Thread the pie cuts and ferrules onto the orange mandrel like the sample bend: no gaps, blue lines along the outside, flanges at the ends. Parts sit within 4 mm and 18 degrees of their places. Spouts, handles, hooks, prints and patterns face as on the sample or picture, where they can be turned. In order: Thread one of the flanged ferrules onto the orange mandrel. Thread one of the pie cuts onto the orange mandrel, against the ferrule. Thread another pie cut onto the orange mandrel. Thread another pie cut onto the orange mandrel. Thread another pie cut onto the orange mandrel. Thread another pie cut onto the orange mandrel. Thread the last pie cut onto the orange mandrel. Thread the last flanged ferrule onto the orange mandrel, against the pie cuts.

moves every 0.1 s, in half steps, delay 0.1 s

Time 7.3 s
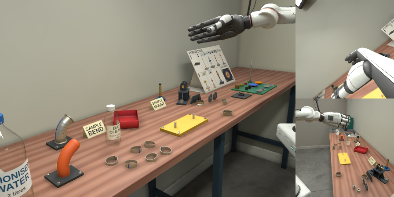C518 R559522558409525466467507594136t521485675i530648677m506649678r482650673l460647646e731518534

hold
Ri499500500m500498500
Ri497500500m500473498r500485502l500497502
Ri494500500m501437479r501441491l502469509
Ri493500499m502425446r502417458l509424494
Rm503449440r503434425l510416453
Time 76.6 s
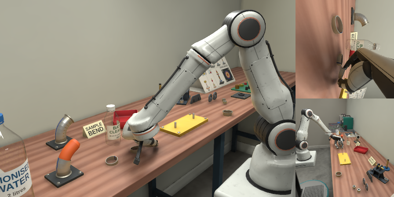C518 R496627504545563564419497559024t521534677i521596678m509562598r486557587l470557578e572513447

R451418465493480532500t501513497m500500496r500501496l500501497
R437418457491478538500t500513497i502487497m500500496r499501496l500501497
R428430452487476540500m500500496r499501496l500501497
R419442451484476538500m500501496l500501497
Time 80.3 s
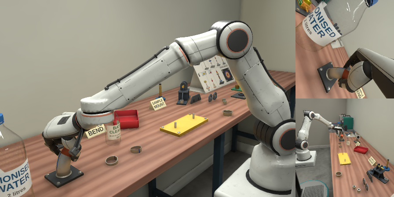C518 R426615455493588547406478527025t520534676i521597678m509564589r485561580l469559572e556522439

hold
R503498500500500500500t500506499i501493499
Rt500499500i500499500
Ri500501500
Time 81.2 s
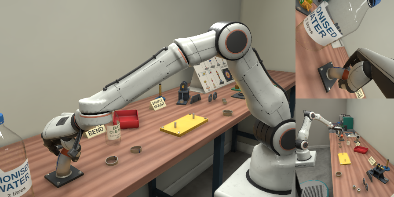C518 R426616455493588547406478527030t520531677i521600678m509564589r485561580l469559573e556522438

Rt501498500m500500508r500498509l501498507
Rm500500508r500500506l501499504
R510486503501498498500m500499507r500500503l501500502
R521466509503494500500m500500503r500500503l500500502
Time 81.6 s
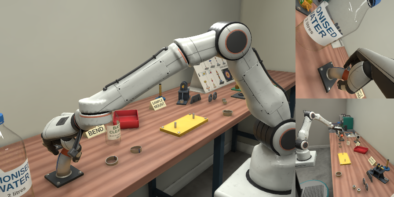C518 R426615455493588547406478527034t521528677i521605678m509562601r486558589l470556580e557521439

R538444516508482499500m500500503r500500503l500500502
R558432527515468497500r500500503l501500502
R575434537521456496500r500500503l501500503
R582450548521452496500r500499502
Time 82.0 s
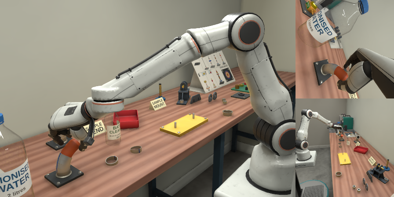C518 R435603460485583553403478507034t521528677i521605678m509562605r486558592l470555582e576512444

R587470557519450495500
R595490567516450492500
R598506573516450492500
R587520567515456494500
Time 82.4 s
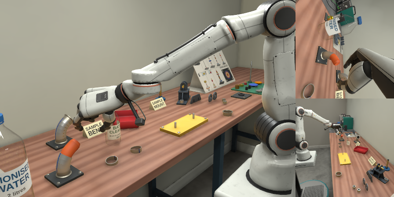C518 R453597472467576556407484467034t521528677i521605678m509562605r486557594l470556584e601508448

R583532563514460495500
R578548560512460497500
R578560560515456497500
R577570557517452498500
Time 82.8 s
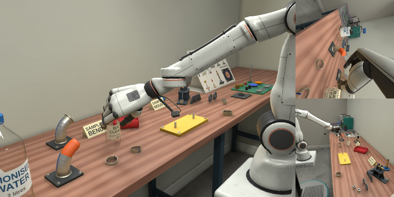C518 R468602483452571551421490440034t521528677i521605678m509562605r486557594l470556584e610508446

R572572550517452501500
R561570539515456504500
R547566528512462504500
R528550519508474503500
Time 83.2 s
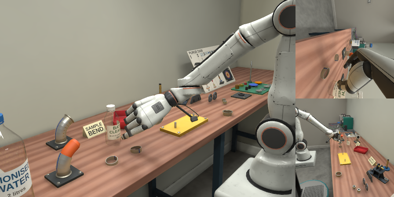C518 R482616493433564539448497415034t521528677i521605678m509562605r486557594l470556584e603508448

R513532510503486500500
R505518504501494498500
R502510501
R502504501
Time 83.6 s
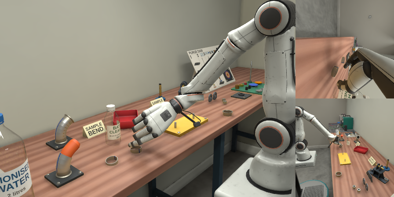C518 R486624495427561531461499408034t521528677i521605678m509562605r486557594l470556584e595508455

hold
hold
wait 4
R500500500
hold
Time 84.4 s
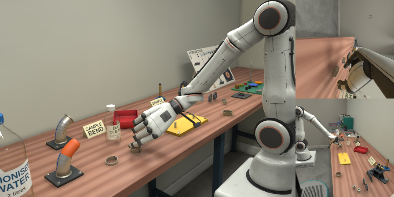C518 R486624495427561531460499408034t521528677i521605678m509562605r486557594l470556584e595508456

hold
R503512500
R503528500
R503532500
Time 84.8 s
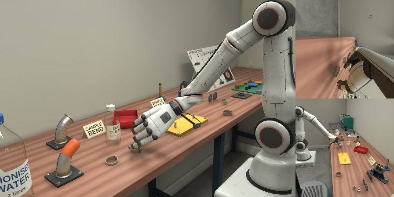C518 R486627495427561531460499408034t521528677i521605678m509562605r486557594l470556584e595508456

R502524501
R503516500
R503510500
R503506500
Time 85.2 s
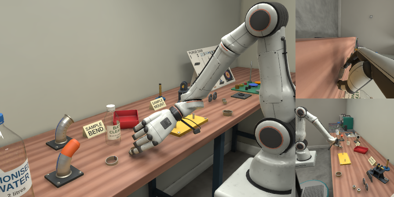C518 R486632495427561531460499408034t521528677i521605678m509562605r486557594l470556584e590509460

hold
hold
Rt501506500i500493500
Rt501511500
Rt502505500i501493499
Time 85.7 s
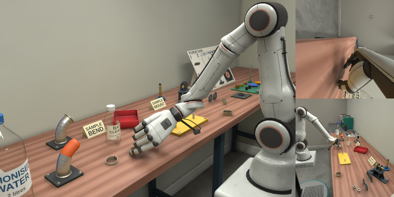C518 R486632495427561531460499408030t520531677i521603679m509562605r486557594l470556584e590509460

Rt502504500i501492499
Ri501495499
R500500500500500500500t502507499i501491499m500500498r500501497l500500498
Rt502512497i501487497m500500495r500500496l501500496
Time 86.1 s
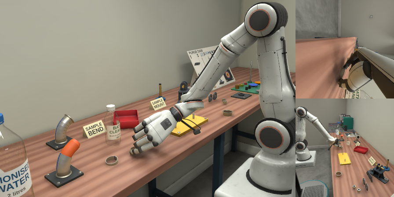C518 R486632495427561531460499408024t520535677i521599678m509562604r486557593l470556584e590509460

Rt502513497i502487497r500500496l501501496
R500492500497506500500t502513497i502487497m500500495r500500496l501501496
R498474496491516498500m500500496r500500496l501501497
R490456493484528495500i501488498m500500496r500501496l500501497
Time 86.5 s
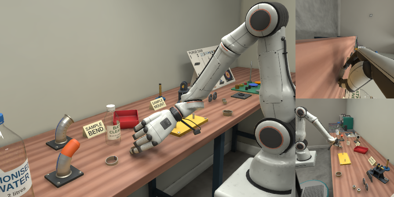C518 R486630494429562533455497411023t521535676i522598678m509562598r486557587l470557578e592509458

R481446488476538495500m500500496r500501496l500501497
R471444483471544495500m500500496r500501496l500501497
R460442480468546496500m500500496r499501496l500501497
R450440477468544496500i502487497m500501496l500501497
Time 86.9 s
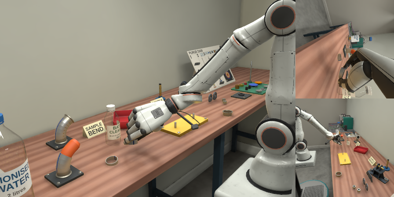C518 R481620492443572540432485428023t521536676i521598678m509562593r486558583l470558575e600508450

R436436471466544494500r499502498l500501498
R429440468468540496500
R432450468473534499500
R439460471479530501500m500501499r500502499
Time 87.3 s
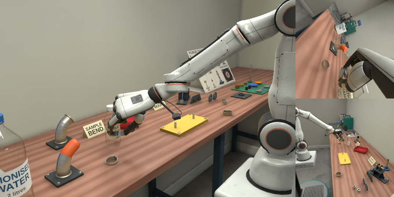C518 R468609486459584537412475459024t521535676i521598678m509563590r486560580l469559573e604508447

R448466475483524502500
R467478484489514501500
R484486495495508504500
R490488497498508503500
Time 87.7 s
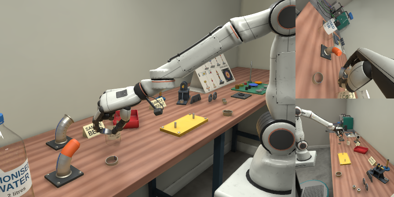C518 R458605481465588533407472476024t521535676i521598678m509564589r486561580l469559572e600508449

R489488494496508502500
R489490494496506502500
R491494496496506502500
R492494494494506501500
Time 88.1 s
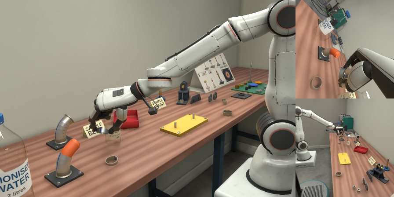C518 R456603479466588532406470482024t521535676i521598678m509564589r486561580l469559572e599508449

R490494493494508501500
R489492494496508502500
R486490495498508503500
R486490495496506505500
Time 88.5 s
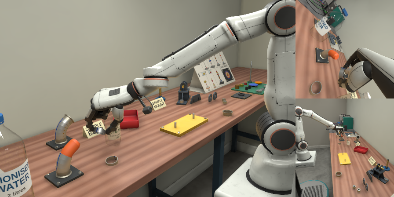C518 R453602478468590531405470490024t521535676i521598678m509564589r486561580l469559572e596508449

R489492494496508505500
R481496488491516506500
R467494480484528511500
R458496476477534513500
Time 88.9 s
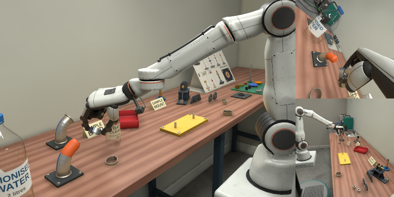C518 R447602475468591528406466505024t521535676i521598678m509564589r486561580l469559572e592508449

R462498474476536515500
R468504476476534515500
R477506480483526512500
R484508485490518507500
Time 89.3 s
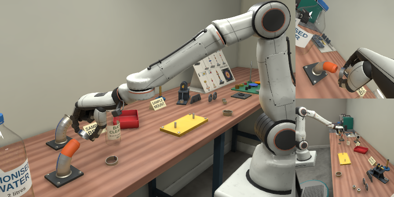C518 R440603469466592521414460533024t521535676i521598678m509564589r486561580l469559572e584510448

R491506488494508505500
R496504492498504503500
R500500497
hold
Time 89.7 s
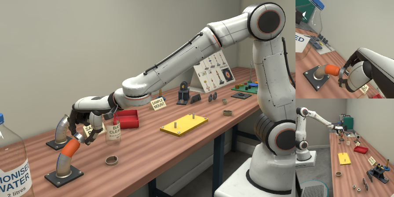C518 R438604467465591520417459538024t521535676i521598678m509564589r486561580l469559572e582510448

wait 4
R504498501
hold
hold
R502498501498500499500
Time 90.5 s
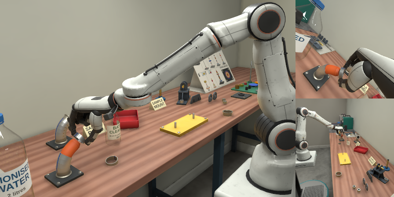C518 R438604467465591520417459538024t521535676i521598678m509564589r486561580l469559572e582510448

R497502498496500495500
R492506494495500494500
R489510489496500495500
R488510486
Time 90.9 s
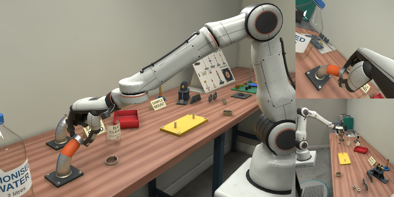C518 R437606466468593518416463539024t521535676i521598678m509564589r486561580l469559572e580511448

R486510482
R485512481
R485514481
R483514479502500501500
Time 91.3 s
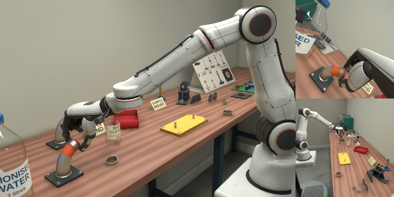C518 R433609462469593518415464539024t521535676i521598678m509564589r486561580l469559572e576512447

R485510483506500495500
R488506486514500488500
R487506485518500483500
R488510483520500480500
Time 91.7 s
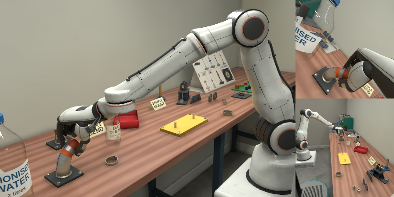C518 R430611459474593524413466537024t521535676i521598678m509564589r486561580l469559572e570514445

R490508487518500483500
R494504491513500490500
R499500494506498495500
R501498498
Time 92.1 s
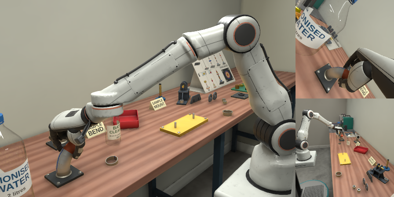C518 R428613456485592536410472533024t521535676i521598678m509564589r486561580l469559572e563518442

R502500501500500500500
hold
R503498500
hold
Rt500510498i501491498
Rt500503500i500497500
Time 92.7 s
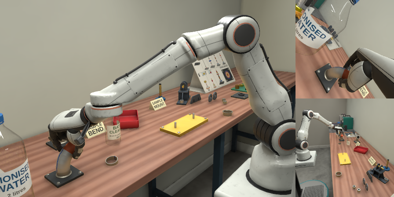C518 R428613456485592536410473533026t520534677i521599678m509564589r486561580l469559572e563518442

Rt500499500i500501500
Rt500499500i500501500
Rt500498500i500502500
Rt500498500i500502500
Rt501496500i501504500m500499503r500499502l500499502
Rt501496500i500504500m500499508r500500505
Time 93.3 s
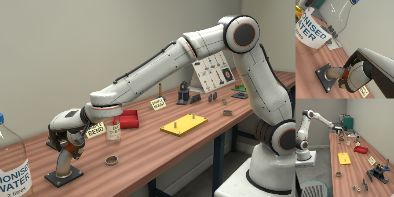C518 R428613456485592536410473533029t520532677i521601678m509564589r486561580l469559572e563518442

Rm500497510r500497508l501497507
Rm500499510r500499504l501499504
R505494504500502500500m499500507r500496506l502497505
R511478511497508500500m499501505r500497505l501498504
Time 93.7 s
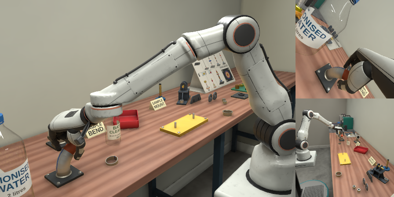C518 R428613457485592536410473533033t521529677i521605678m509562602r486558588l470556579e563518442

R520460520492518501500
R523454525483534502500m500500502r500500503l500500502
R522460524476546502500r500501502l500501502
R519470522473550499500
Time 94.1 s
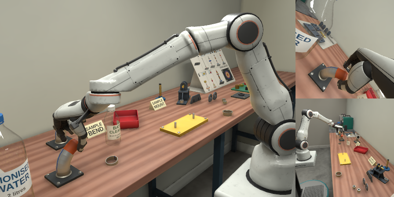C518 R432606461490595529418475552034t521529677i521605678m509562605r486556593l470554583e565516442

R517478518473550499500l500501502
R517484518473550499500
R518488519471550498500
R518490519468550498500
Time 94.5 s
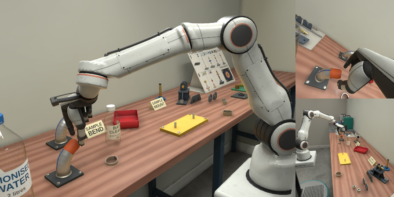C518 R436602464498600508448492585034t521528677i521605678m509561605r486557594l469556585e560519444

R518492516468548498500
R519494517470548497500
R519496517468548496500
R522498517468548496500
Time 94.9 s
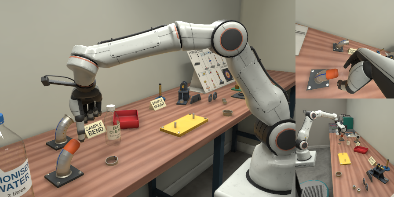C518 R439600466498599487478512597034t521528677i521605678m509561605r486557594l469556585e557521446

R522500517468548496500
R525502517466548494500
R525504517468548493500
R526506515469548491500
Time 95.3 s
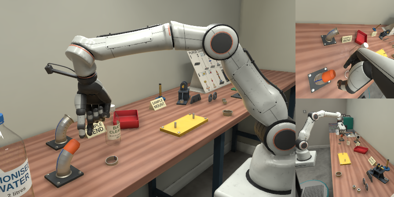C518 R443601468492594466514535592034t521528677i521605678m509561605r486557594l469556585e553523451

R528508516469548491500
R529510515469546491500
R529512515467546490500
R530514513469548488500
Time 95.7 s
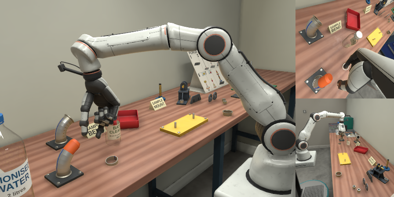C518 R448603471480583448551554567034t521528677i521605678m509561605r486557594l469556585e551525458

R533514513470548487500
R533516510470548487500
R531516512470548487500
R530518510471548485500
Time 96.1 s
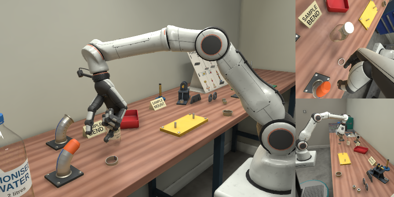C518 R453605472467574441573559534034t521528677i521605678m509561605r486557594l469556585e551526463

R530518507472548484500
R529522505472548484500
R528522503472546484500
R525520504474544485500
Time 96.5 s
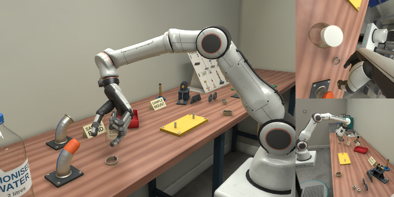C518 R459610474452565442585551488034t521528677i521605678m509561605r486557594l469556585e554525470

R523522503473546482500
R522522501472546481500
R520522500471546483500
R517524501471544483500
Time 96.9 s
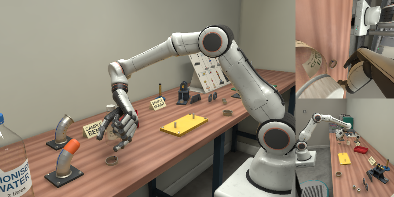C518 R461614474442562447581535453034t521528677i521605678m509561605r486557594l469556585e557525473

R516524499470544480500
R511526499470542480500
R510524497473536482500
R508520499481526488500
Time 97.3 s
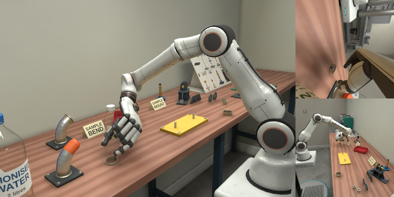C518 R463620474435561454564510423034t521528677i521605678m509561605r486557594l469556585e558525476

R506516499486516492500
R504512498491510496500
R503508500
R506504499500502500500
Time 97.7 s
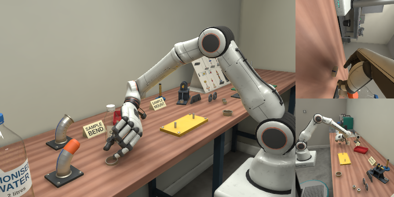C518 R464624474433560456554499416034t521528677i521605678m509561605r486557594l469556585e558526479

R503500500
hold
hold
R503514500
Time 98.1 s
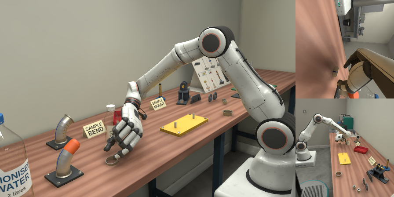C518 R464624474433561457554499416034t521528677i521605678m509561605r486557594l469556585e558526479

R504528498
R504532498
R503524500
R503516500
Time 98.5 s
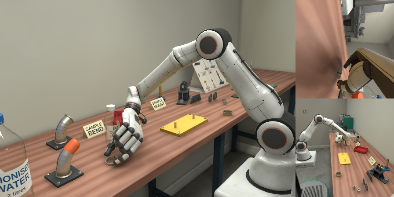C518 R464630474433560457554499416034t521528677i521605678m509561605r486557594l469556585e556528480

R503510500
R502504501
hold
R503502500
R503502500500500500500t502499500
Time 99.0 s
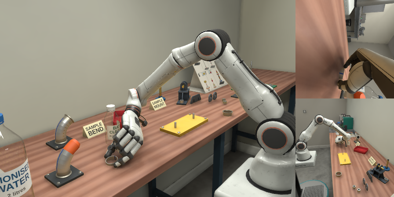C518 R464632474433560457554499416033t520529676i521606678m509561605r486557594l469556585e555529481

Rt502502500i501496500
R503500500t502508500i501491500
R503498500t502502500i501497500
Rt502507499i501492498m500500498r500501498l501500498
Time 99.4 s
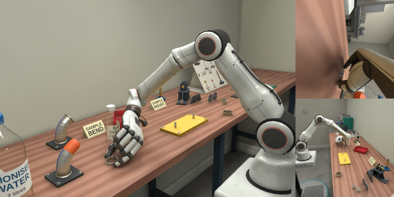C518 R464632474433560456554499416028t520533676i521602678m509561605r486557594l469556585e555529481

Rt502511498i502487497m500500495r500500496l501501496
Rt502512498i501487498r500500496
Rt502511498m500500495r500500496l501501496
Rm500500496r500500496l501501497
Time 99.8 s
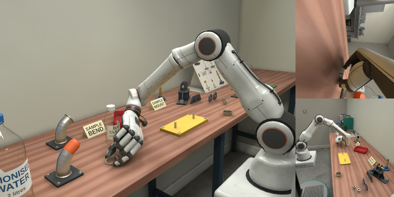C518 R464632474433560456554499416024t520535676i522598678m509562600r486557589l470557580e555529481

R502496501502498501500t502512498m500500496r500501496l500501497
R500482500508492506500m500500496r500501496l500500497
R498466499513484513500i501489498m500500496r500501496l500501497
R496460499521474519500m500500496r499501496l500501497
